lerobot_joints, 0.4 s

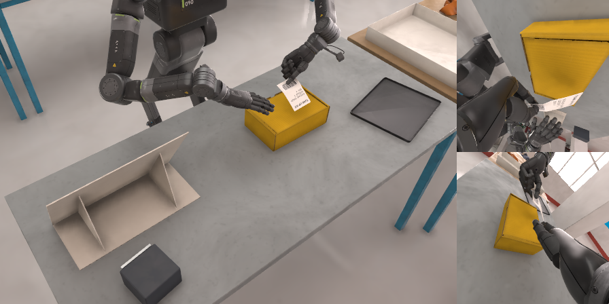R joints 30 36 -36 107 65 -66 -24, 438 -101 130, 6 12 -99, 43 89 14, 30, tips 56 104 74, 27 144 97, 4 154 102, -17 145 98, -40 123 85. L joints 68 51 -82 94 -59 62 -20, 447 105 179, 29 -91 -29, 67 -2 75, 0, tips 14 -40 124, 18 -49 125, 6 -45 63, -10 -43 56, -22 -42 51. Torso joints 394. Base. Camera 1243 -844 1117, -52 44 -73, 64 77 1
{"right_j1.pos": 30.5, "right_j2.pos": 35.9, "right_j3.pos": -36.0, "right_j4.pos": 106.6, "right_j5.pos": 65.5, "right_j6.pos": -66.2, "right_j7.pos": -24.1, "right_grip.pos": 31, "right_thumb_x.pos": 55.5, "right_thumb_y.pos": 103.7, "right_thumb_z.pos": 74.0, "right_index_x.pos": 26.6, "right_index_y.pos": 143.5, "right_index_z.pos": 96.8, "right_middle_x.pos": 4.2, "right_middle_y.pos": 153.6, "right_middle_z.pos": 101.9, "right_ring_x.pos": -17.4, "right_ring_y.pos": 144.8, "right_ring_z.pos": 97.6, "right_little_x.pos": -40.0, "right_little_y.pos": 122.7, "right_little_z.pos": 85.2, "left_j1.pos": 67.6, "left_j2.pos": 50.6, "left_j3.pos": -81.9, "left_j4.pos": 93.9, "left_j5.pos": -59.1, "left_j6.pos": 62.3, "left_j7.pos": -20.0, "left_grip.pos": 0, "left_thumb_x.pos": 13.7, "left_thumb_y.pos": -39.9, "left_thumb_z.pos": 123.7, "left_index_x.pos": 17.9, "left_index_y.pos": -48.6, "left_index_z.pos": 124.8, "left_middle_x.pos": 6.2, "left_middle_y.pos": -45.4, "left_middle_z.pos": 62.8, "left_ring_x.pos": -10.0, "left_ring_y.pos": -43.1, "left_ring_z.pos": 55.9, "left_little_x.pos": -22.1, "left_little_y.pos": -42.0, "left_little_z.pos": 50.6, "t1.pos": 393.9, "forward.pos": 0.0, "left.pos": 0.0, "turn_left.pos": 0.0}

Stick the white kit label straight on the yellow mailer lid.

{"right_j1.pos": 30.8, "right_j2.pos": 35.7, "right_j3.pos": -36.0, "right_j4.pos": 106.3, "right_j5.pos": 65.6, "right_j6.pos": -66.5, "right_j7.pos": -24.1, "right_grip.pos": 31, "right_thumb_x.pos": 55.6, "right_thumb_y.pos": 104.0, "right_thumb_z.pos": 74.8, "right_index_x.pos": 26.5, "right_index_y.pos": 143.5, "right_index_z.pos": 97.0, "right_middle_x.pos": 4.2, "right_middle_y.pos": 153.0, "right_middle_z.pos": 102.7, "right_ring_x.pos": -17.4, "right_ring_y.pos": 144.5, "right_ring_z.pos": 98.1, "right_little_x.pos": -40.0, "right_little_y.pos": 122.7, "right_little_z.pos": 85.1, "left_j1.pos": 67.6, "left_j2.pos": 50.6, "left_j3.pos": -82.0, "left_j4.pos": 94.1, "left_j5.pos": -59.0, "left_j6.pos": 62.7, "left_j7.pos": -20.2, "left_grip.pos": 0, "left_thumb_x.pos": 21.7, "left_thumb_y.pos": -56.9, "left_thumb_z.pos": 116.7, "left_index_x.pos": 19.7, "left_index_y.pos": -33.5, "left_index_z.pos": 118.8, "left_middle_x.pos": 6.3, "left_middle_y.pos": -45.4, "left_middle_z.pos": 62.8, "left_ring_x.pos": -10.2, "left_ring_y.pos": -43.0, "left_ring_z.pos": 55.8, "left_little_x.pos": -21.5, "left_little_y.pos": -41.6, "left_little_z.pos": 50.8, "t1.pos": 393.9, "forward.pos": 0.0, "left.pos": -0.1, "turn_left.pos": 0.0}
